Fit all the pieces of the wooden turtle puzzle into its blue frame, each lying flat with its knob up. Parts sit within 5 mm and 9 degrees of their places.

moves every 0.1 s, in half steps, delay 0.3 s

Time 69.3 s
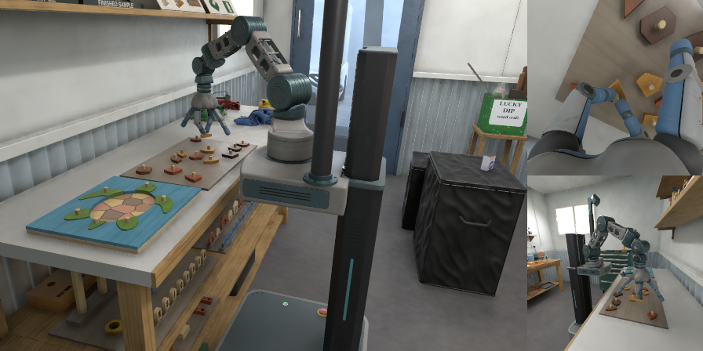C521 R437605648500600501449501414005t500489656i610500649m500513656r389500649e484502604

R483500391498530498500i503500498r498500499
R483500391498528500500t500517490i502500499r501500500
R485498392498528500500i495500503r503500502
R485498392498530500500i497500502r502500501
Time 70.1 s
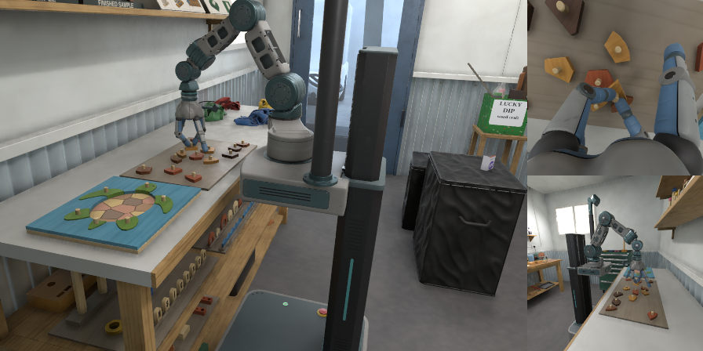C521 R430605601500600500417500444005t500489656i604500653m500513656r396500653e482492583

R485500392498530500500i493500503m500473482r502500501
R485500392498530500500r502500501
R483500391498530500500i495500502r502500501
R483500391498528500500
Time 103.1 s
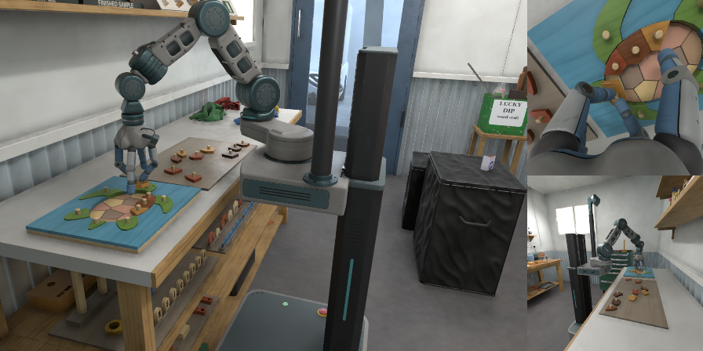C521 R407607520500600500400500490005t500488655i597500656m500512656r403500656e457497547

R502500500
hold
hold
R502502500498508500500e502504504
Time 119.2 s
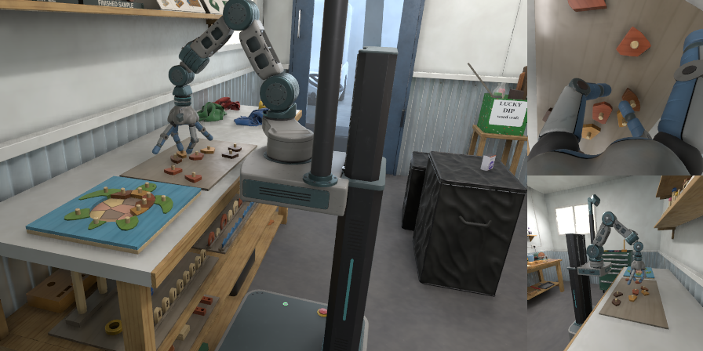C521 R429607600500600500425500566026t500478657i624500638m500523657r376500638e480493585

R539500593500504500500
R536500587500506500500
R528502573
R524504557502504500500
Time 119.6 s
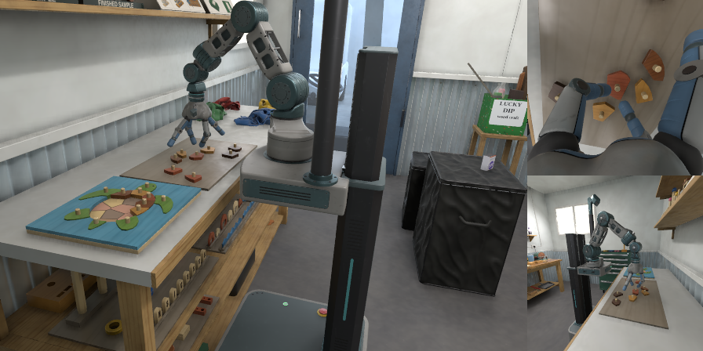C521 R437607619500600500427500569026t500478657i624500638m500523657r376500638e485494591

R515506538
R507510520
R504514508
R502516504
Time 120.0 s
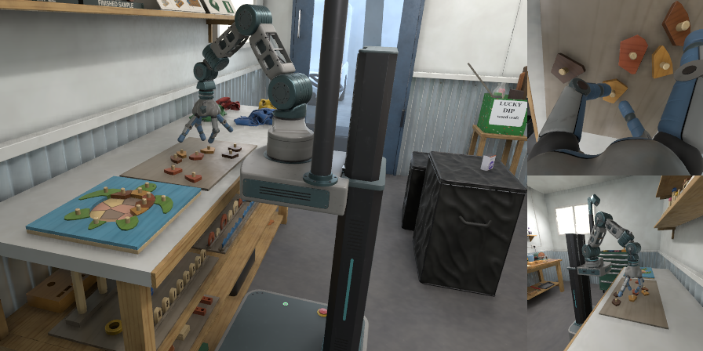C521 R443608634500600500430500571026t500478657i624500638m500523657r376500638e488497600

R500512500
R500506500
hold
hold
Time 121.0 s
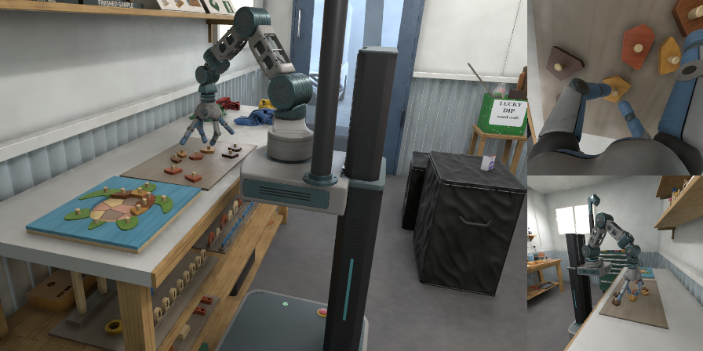C521 R444611635500600500430500571026t500478657i624500638m500523657r376500638e487498601

R500502500t500504500m500496500
Rt500504500m500496500
Rt500503499m500495498
R500498500t500512494i498500502m500482490r503500502
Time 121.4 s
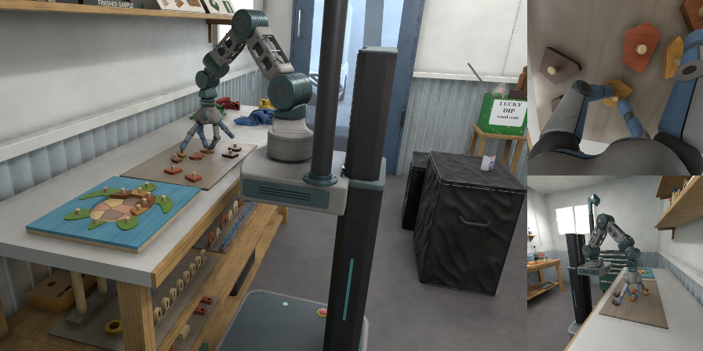C521 R444616635500600500430500571016t500483657i624500638m500518657r376500638e485500602

R500486500t500503498i500500501m500495497r501500500
R500472498t500510495i498500502m500486492r503500503
R496464490500496500500t500516491i494500505m500476485r506500505
R491462480500492500500t500520487i493500506m500470479r507500505
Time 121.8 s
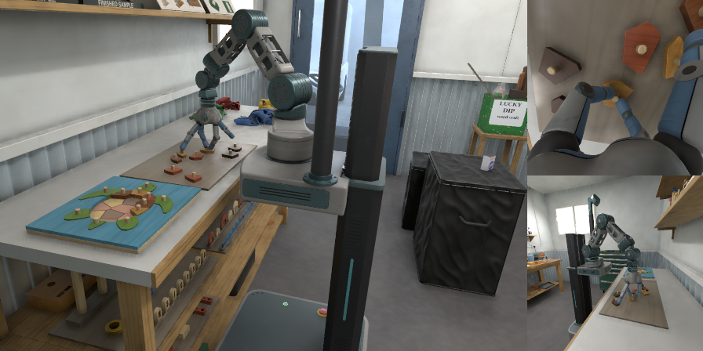C521 R444615635500600500430500571007t500487656i623500639m500513656r377500639e485500602

R483468458500486498500i493500505r507500505
R476476437500480498500t500519488i493500505m500471480r507500505
R466484415500472500500i493500505r507500505e495488460
R459492401498466500500i493500505m500469478r507500505e489492460
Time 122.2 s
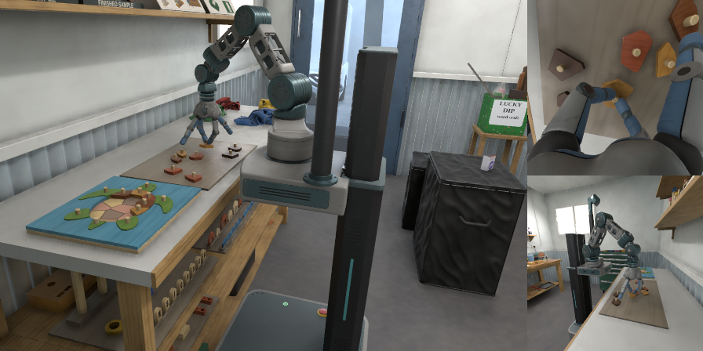C521 R443609633499600500428499569006t500488656i619500642m500513656r382500643e487497599

R459498397498466500500i493500505r507500505
R457500395500466500500i493500504r507500504
R457500395500466500500i493500504r507500504
R457500395498464500500i492500504r508500504
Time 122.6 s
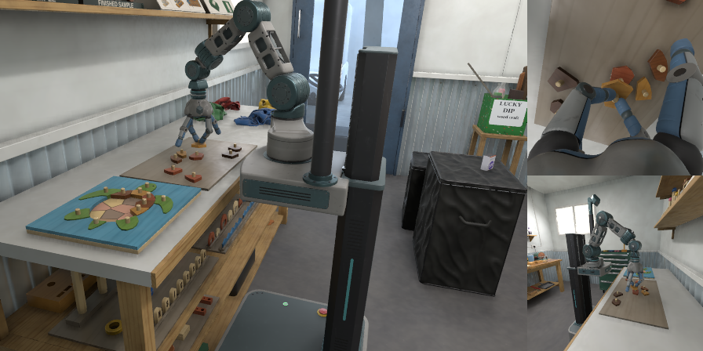C521 R435605613500600500414500551005t500489655i610500649m500513656r391500649e485493588

R459500397498464500500i492500504r507500504
R459500397500466500500
R459500397500466500500
R457500395498464500500
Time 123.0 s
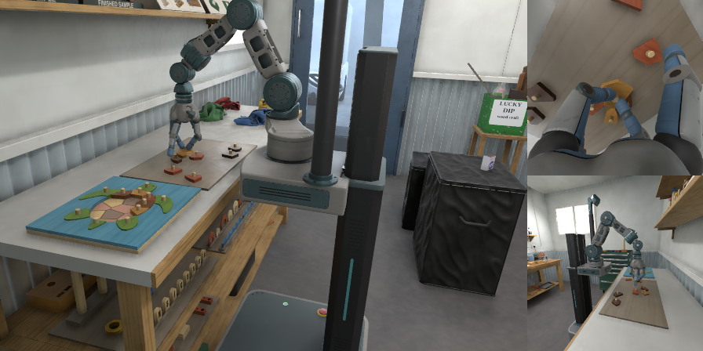C521 R427605593500600500405500530005t500489655i603500653m500513656r398500653e480492581

R457500397498464500500e465510459
R459500397500466500500e463514455
R459500397500466500500e461514453
R457500395500466500500
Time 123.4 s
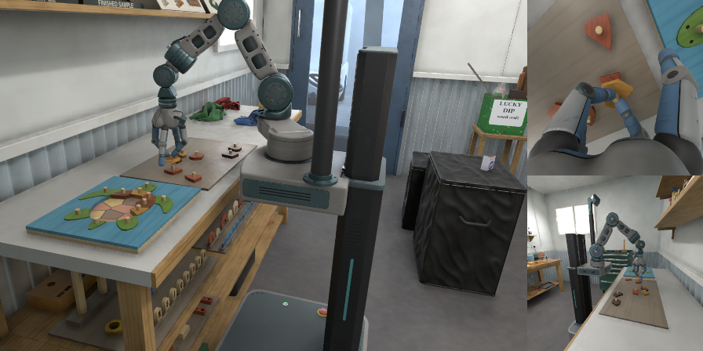C521 R417605568500600500400500500005t500489655i598500656m500513656r403500656e471493570

R457500395498466500500
R457500397498466502500
R457500397500464502500
R459498397500464500500
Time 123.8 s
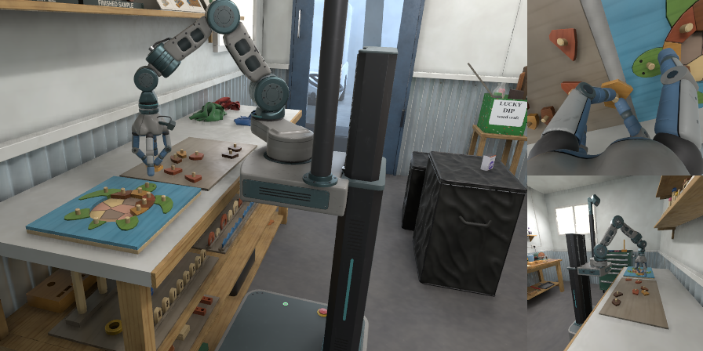C521 R409605548500600500402500478005t500489655i597500656m500513656r403500656e464495562

R461500403500468500500
R464502413500472502500
R472504429500476502500
R479506447498482500500
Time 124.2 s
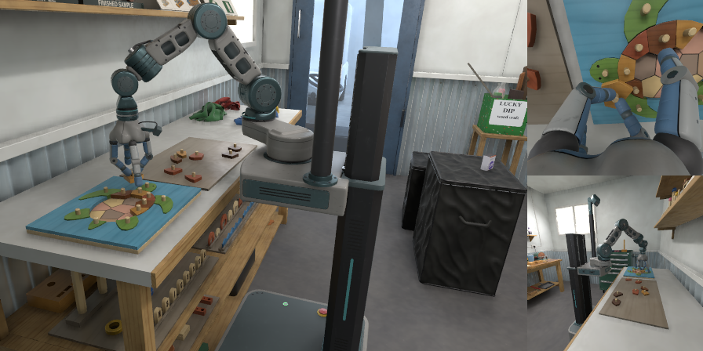C521 R399605523501600500413501450005t500489655i597500656m500513656r403500656e452500546

R487510468498490500500
R494516486500494500500
R498520496500498502500
R500522498e496514498
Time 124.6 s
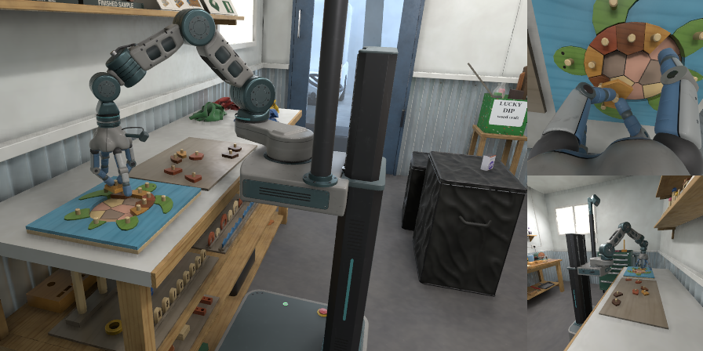C521 R393606510500600500422500438005t500489655i597500656m500513656r403500656e447503540

R500514500e498510500
Re500506502
hold
hold
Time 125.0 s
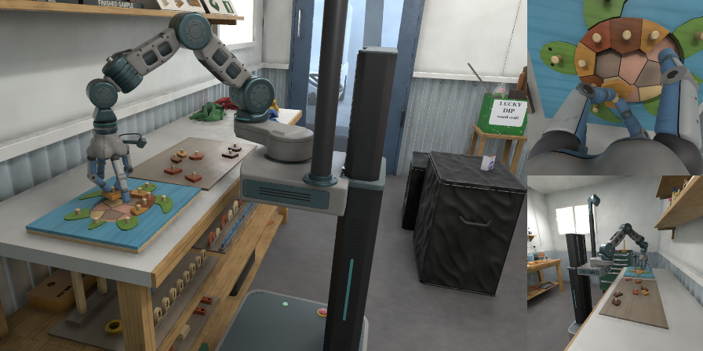C521 R392610508500600500423500436005t500489655i597500656m500513656r403500656e445506538

R500502502500512500500
R500504500498522500500
R500506500498516498500
hold
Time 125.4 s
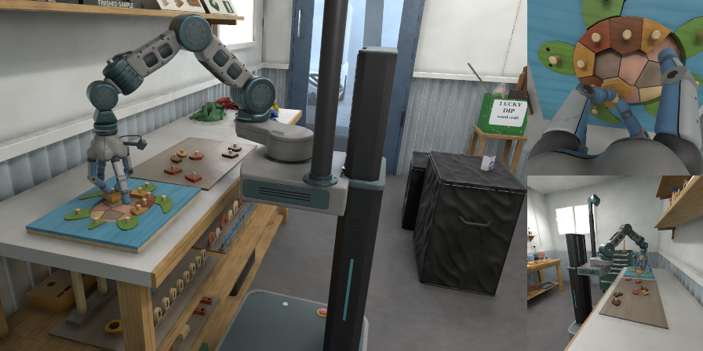C521 R392610508500600500423500436005t500489655i597500656m500513656r403500656e445506538

R500508500500500500500
R500512500
R500514500
R498512502
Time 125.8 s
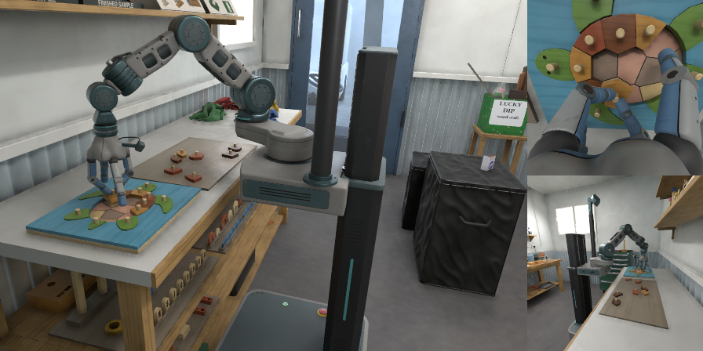C521 R392611508500600499417500445005t500489655i597500656m500513656r403500656e445507538

R498508504
R498504502
hold
R500502500
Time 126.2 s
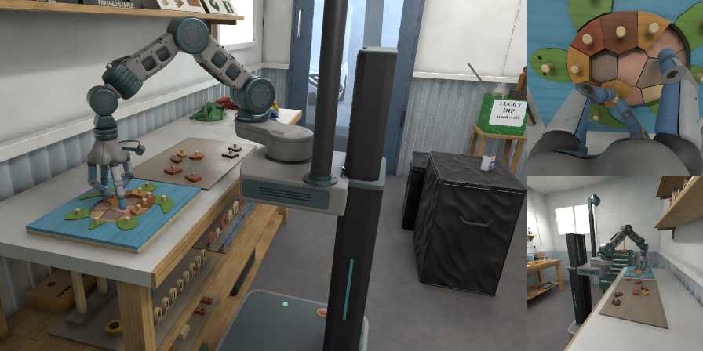C521 R392614508500600499417500444005t500489655i597500656m500513656r403500656e444508538

hold
hold
Rt500514492m500476485
Rt500505498m500491496
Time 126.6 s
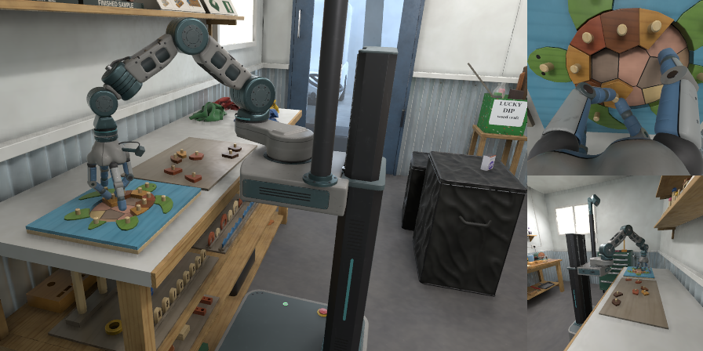C521 R392615508500600499417500444005t500489655i597500656m500513656r403500656e443508538

Rt500499500m500501500
Rt500497500m500503500
Rt500495499m500505499
Rt500492500i513500493m500507500r487500493
Rt500492501i518500489m500508501r484500490
Rt500495502i519500488m500505502r485500491
R500496500i516500489r486500490
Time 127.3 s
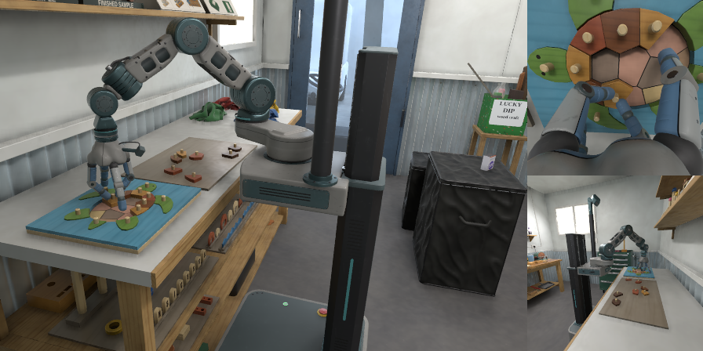C521 R392615508500600499417500444012t500485656i597500656m500516656r403500656e443508538

R500486500t500501500i511500492m500497499r487500490
R502476502t500499500i508500494m500500501
R506472506500498500500
R514474514m500502501r497500497
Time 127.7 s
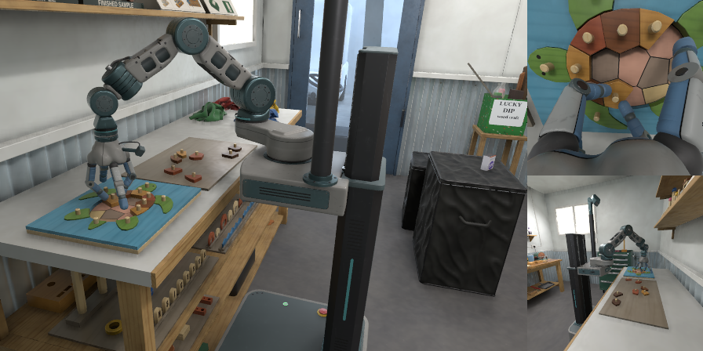C521 R392615508500600499417500444025t500478657i616500644m500522657r386500647e444508538

R529480529
R545486545500498500500r499500499
R558490560
R568496570500498500500
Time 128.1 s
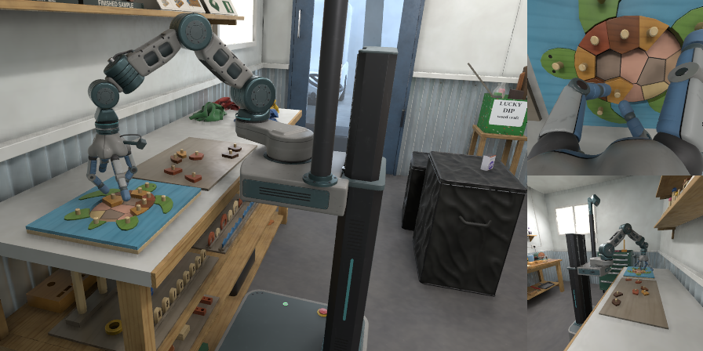C521 R394609510500600499417499444026t500477657i624500638m500522658r376500639e448504541

R572498574500496498500
R572498574502496498500
R572500574502496498500
R572500574
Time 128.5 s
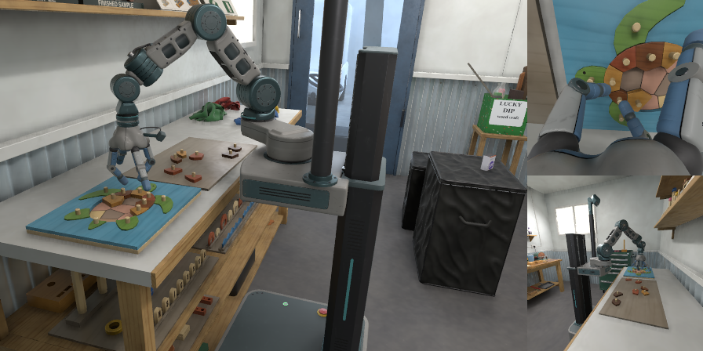C521 R405607522499600499418499442026t500477657i624500638m500523658r376500638e457498548

R572500574500498500500
R572500572500496500500
R568500568
R560500562502498498500
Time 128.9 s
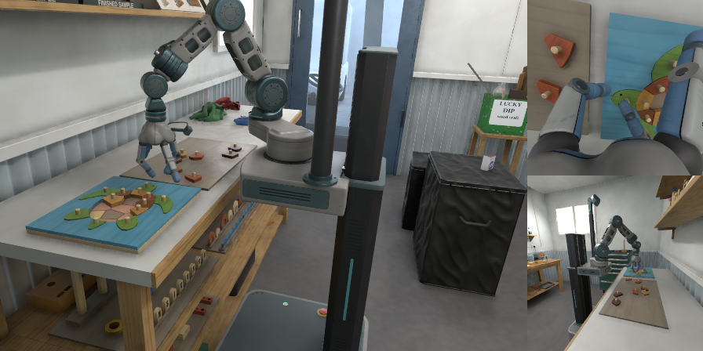C521 R421607538500600500420500440027t500477657i624500638m500523658r376500638e470492558

R549502551502498498500
R537504537
R523510523500498498500
R512514512
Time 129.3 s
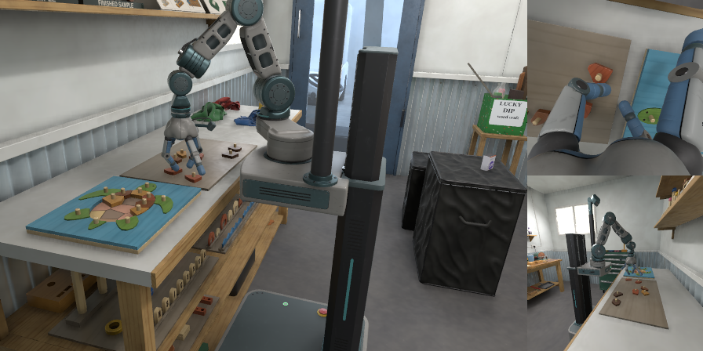C521 R435607552499600500421499438027t500477657i624500638m500523658r376500638e482488566

R502516504
R500516500
R500510500
hold
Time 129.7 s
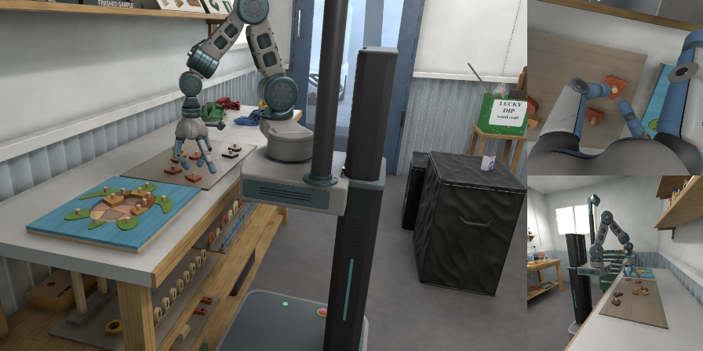C521 R441609558500600500422500437027t500477657i624500638m500523658r376500638e485488568

hold
hold
R500514500t500505501m500494500
R500528500t500509501
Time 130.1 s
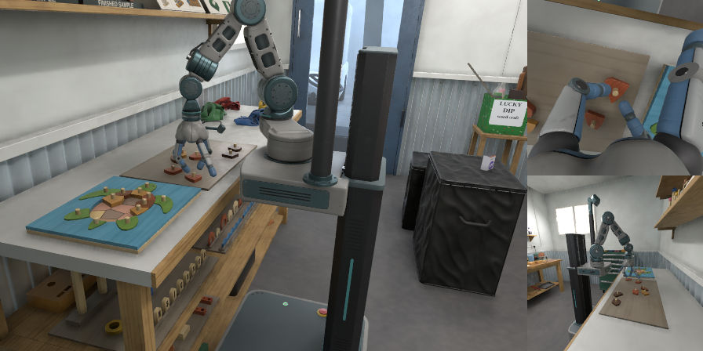C521 R441611558500600500422500437027t500477657i624500638m500523658r376500638e484489568

R500524500t500505500
R500510500t500505500m500494500
R502502500t500507496i499500501m500488494r502500502
Rt500502500i500500499m500497500r501500500
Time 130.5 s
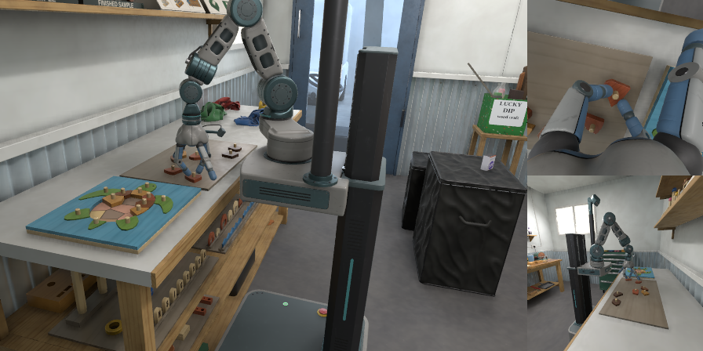C521 R441615558501600500422500437015t500484658i624500638m500518658r376500638e480490567

R500500500t500506497i498500502m500491495r502500502
R500498500t500510495i494500505m500486492r506500505
R500486500t500512494i493500506m500482490r507500505
R498472498t500510494i493500505m500484491r507500505
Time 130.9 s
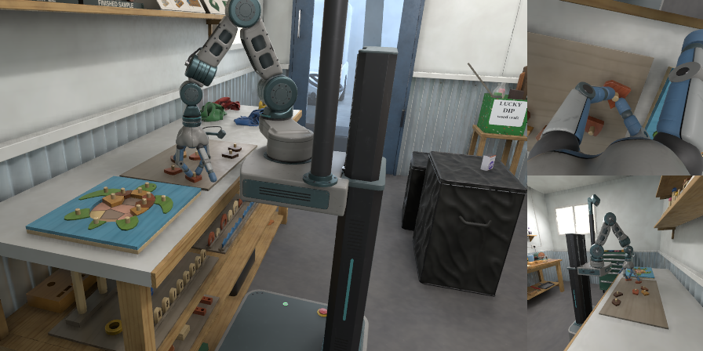C521 R441616558500600500422500437009t500486657i623500639m500514657r377500639e480490567

R494464494500502500500i493500505r507500505
R486462486500506500500i493500505r507500505e524494503
R473468469500514500500t500511494i493500505m500482490r507500505e504498494
R457476455500520500500t500513493i493500505m500479488r507500505e480504483
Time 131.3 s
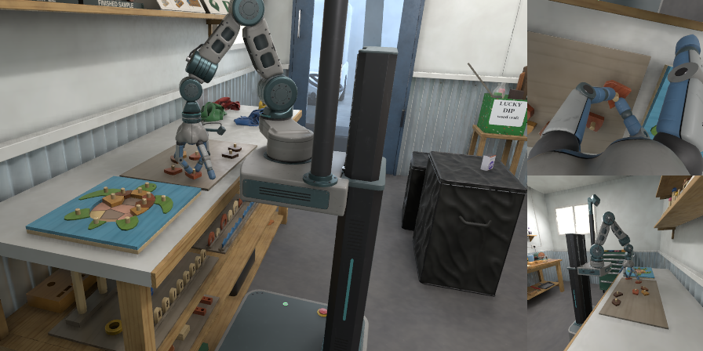C521 R441611558500600500422500438006t500487656i615500645m500513656r385500645e484488568

R442486438500526500500t500514493i493500504m500478487r507500504e457508473
R434494430500530500500i493500504r507500504e443516466
R430498426500532500500t500513493i492500504m500479487r508500504e439520462
R430500426500532500500t500512493i492500504m500480488r507500504
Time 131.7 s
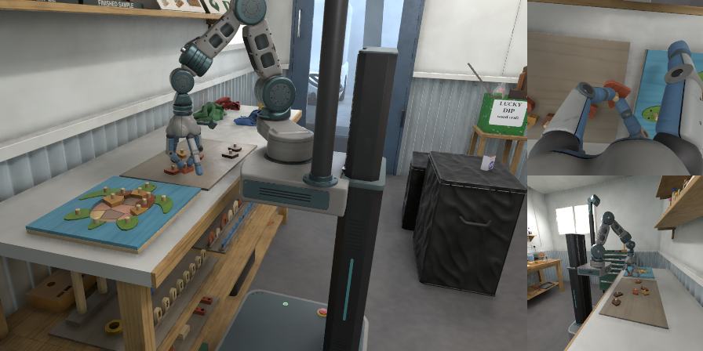C521 R432605549500600500414500450006t500488656i607500651m500512656r393500651e481489565

R430500426500532500500t500511494m500482489r506500503
R430500424500532502500t500510494m500483490
R432500424500532502500t500510495
R432500426498534502500m500484491
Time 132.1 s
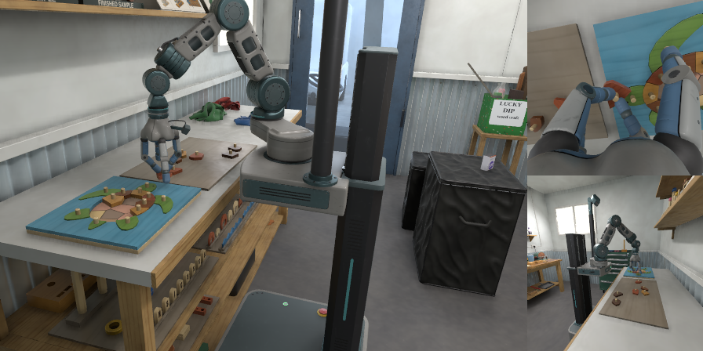C521 R419605535501600500405501469006t500488656i600500655m500513657r400500655e471492558

R430500426498534502500m500483490
R430500428500532502500
R436500430500530502500
R442502436500526500500m500484491
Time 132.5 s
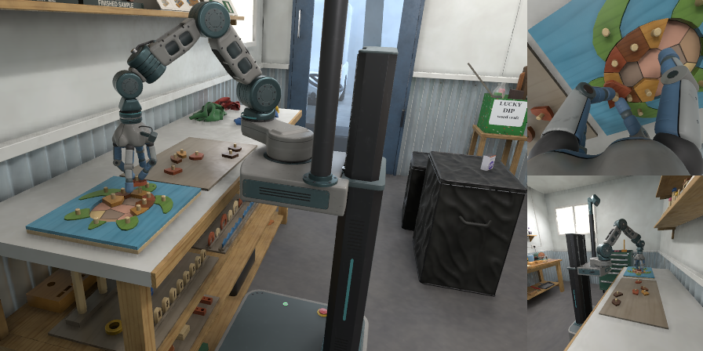C521 R404605518501600500400501494006t500487656i598500655m500513657r403500656e457498548

R453502451500522500500e463532465
R465506463500516502500
R479510477498510502500
R488516488t500509495m500485492
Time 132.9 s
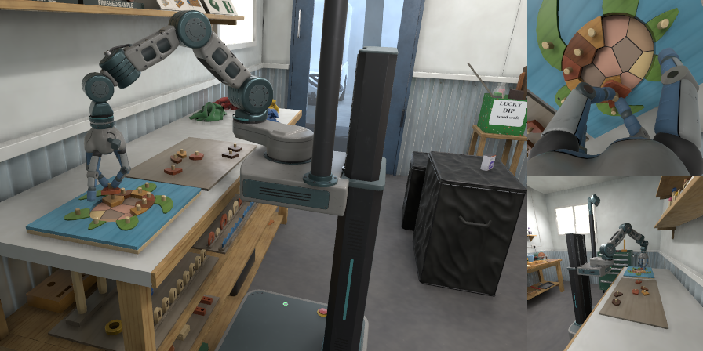C521 R391605504501600500401501515006t500487657i598500656m500513657r403500656e446504537

R496520496500502502500
R500522500
hold
R500504502
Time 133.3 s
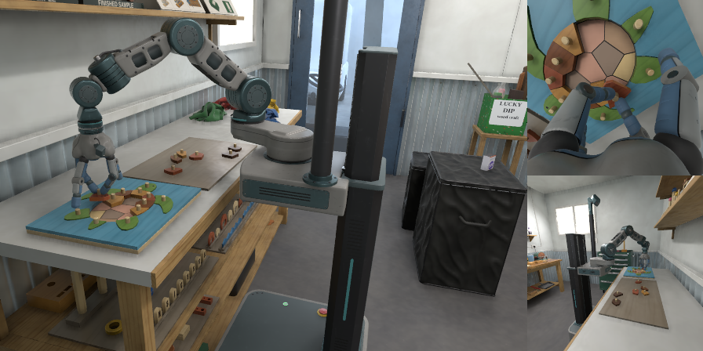C521 R386608500501600500402501522007t500487656i598500656m500513657r403500656e441509533

hold
hold
R500502500498492502500
R502504502498486502500
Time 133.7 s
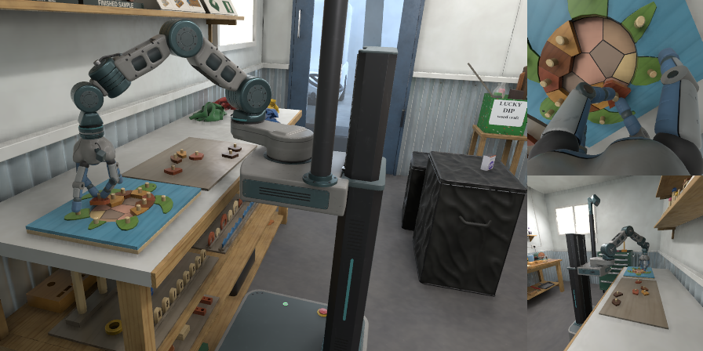C521 R386610500500600500402500522007t500487656i598500656m500513657r403500656e440510532

R502504502
R500504500500496500500
R500508498
R500512500
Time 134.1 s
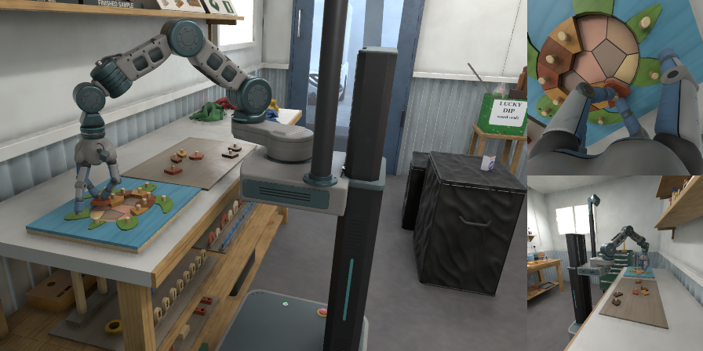C521 R387611500499600499401499516007t500487656i598500656m500513657r403500656e441509533

R500514502
R500512502
R500508502500502500500
R500506502
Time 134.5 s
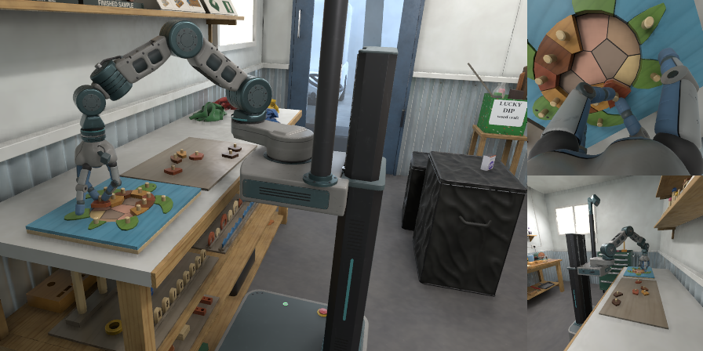C521 R387613500499600499401499515007t500487656i598500656m500513657r403500656e440510532

hold
R500500500
hold
hold
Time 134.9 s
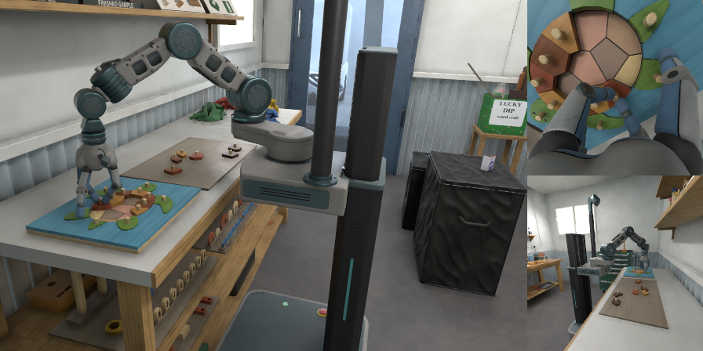C521 R386615500499600499401499516006t500487656i598500656m500513657r403500656e440511532

Rt500505498m500492496
Rt500499500m500499500
Rt500498500m500502500
Rt500496500m500504500
Rt500493500i508500496m500508500r492500496
Rt500492500i517500490m500508500r483500490
Rt500495500i518500489r482500489
Ri517500488m500503500r483500488
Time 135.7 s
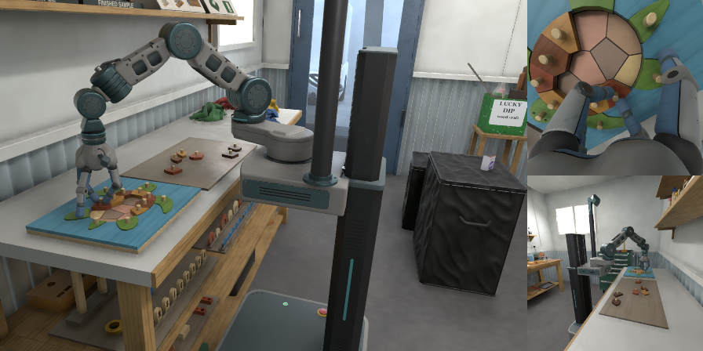C521 R386615500499600499401499516011t500485657i598500656m500515657r403500656e440511532

R500492500i512500491r488500491
R500480500t500500501r491500493
R502472504i505500496r495500496
R504474514500502500500r497500498
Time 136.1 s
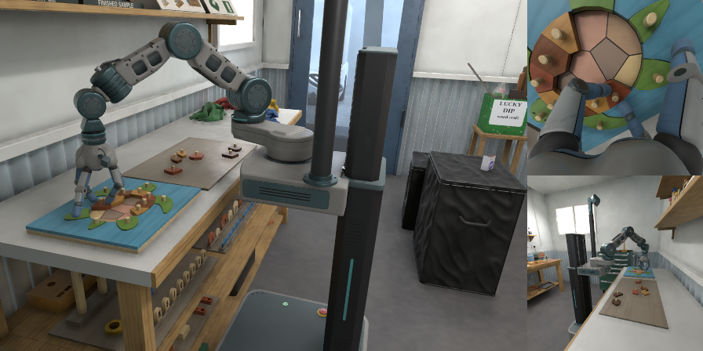C521 R387614500499600499401499516026t500478657i617500644m500523657r383500644e440511532

R509478532500506500500
R514484554500508500500i501500499
R520490577500512500500
R525494597500516498500
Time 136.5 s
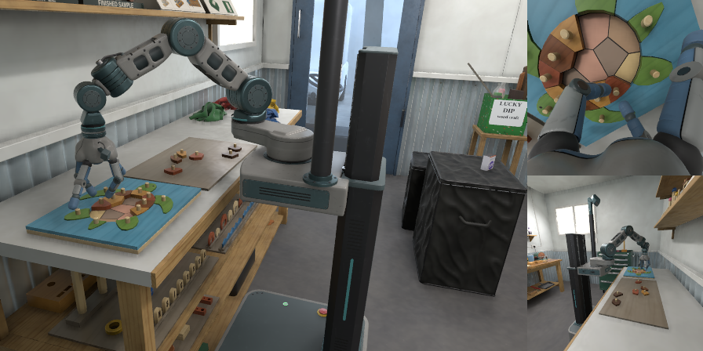C521 R387610501499600499401499517026t500478658i623500639m500523657r377500639e441508534

R529496607500518498500
R531498609500518500500
R531500607502518500500e538490561
R529500607502518498500e534494559
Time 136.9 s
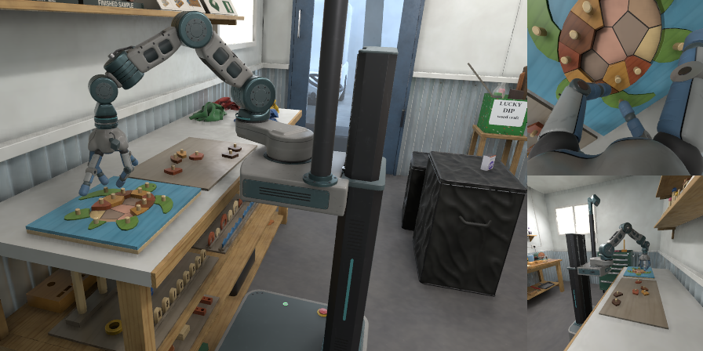C521 R391607517499600499403499525026t500478658i624500638m500523657r376500638e447503543

R529500609500518498500e530488557
R529500607500518500500
R531500607500518500500
R531500609500518500500
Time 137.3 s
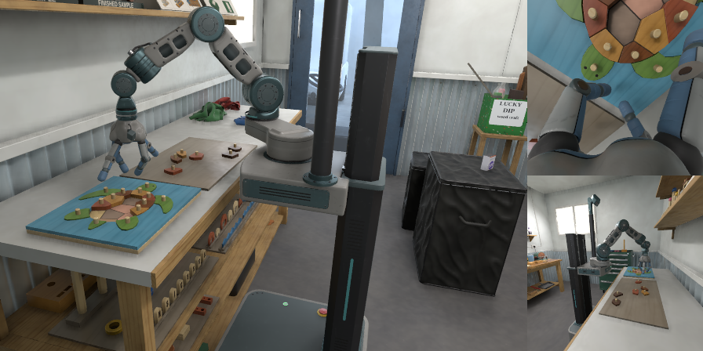C521 R398607540499600500408499538026t500478658i624500638m500523657r376500638e455500557

R529500609500516498500
R529500607502516498500
R529500607502518498500
R529500607500518500500
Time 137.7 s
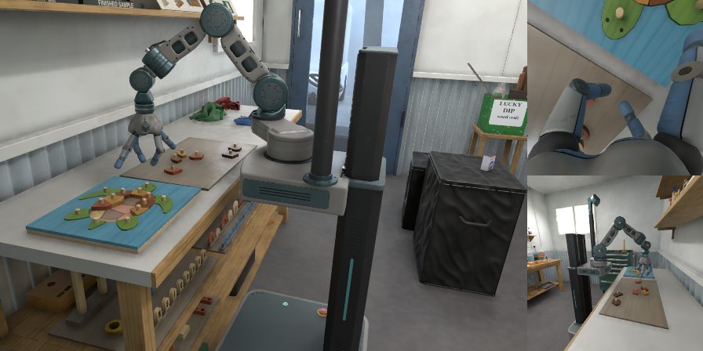C521 R404607564499600499413499550026t500478658i624500638m500523657r376500638e461498569

R529500609500518500500
R529500609500518500500e525512551
R529500603502518500500
R527500597502516500500
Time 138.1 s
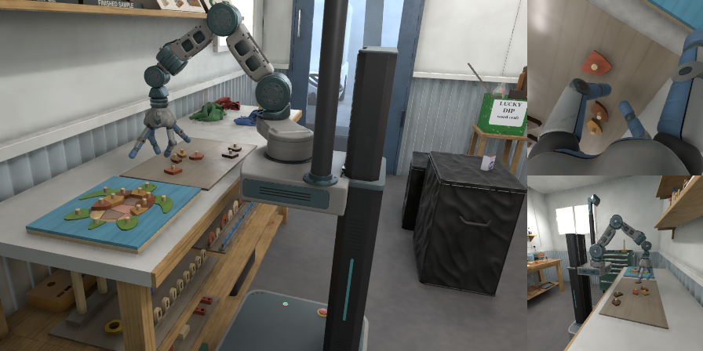C521 R410607587500600500420500561026t500478658i624500638m500523657r376500638e467497579

R522500583500514500500
R516504564500510500500
R513506542502508500500
R507510522
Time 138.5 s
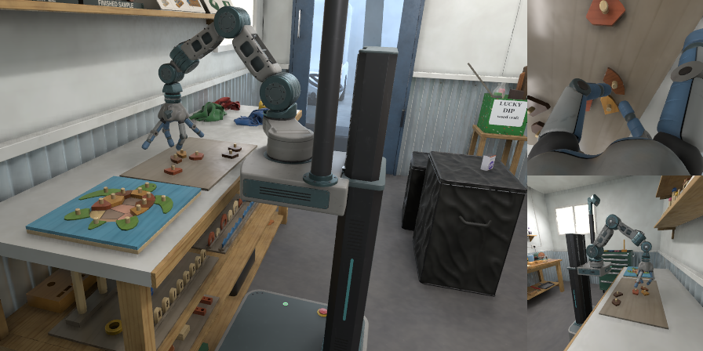C521 R417607612500600500430500571026t500478658i624500638m500523657r376500638e472500591

R502514510
R500518504
R500514500
R500506500500500500500
